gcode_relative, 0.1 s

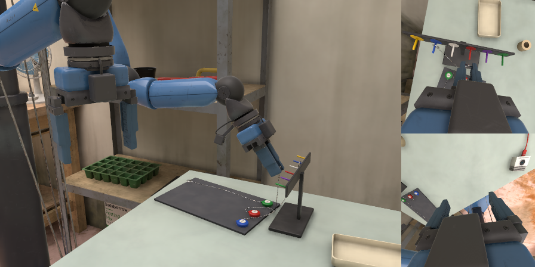R 633 30 303, 0 0 -100, 0 -100 0, 94. L 604 480 142, 51 24 -82, 42 -91 0, 15. Camera 1145 -164 478, -76 58 -28, 61 79 -1

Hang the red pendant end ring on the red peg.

T2 G91 G1 X3.5 Y0.9 Z-0.4 A0.0 B0.0 C0.0 S0.4
